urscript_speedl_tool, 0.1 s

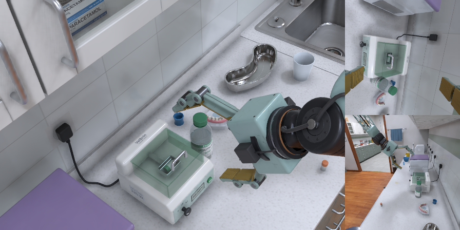R 7 726 598, -59 64 49, -49 -77 41, 176. Camera 1870, -6 73 68, 100 8 0

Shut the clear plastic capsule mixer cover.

halt
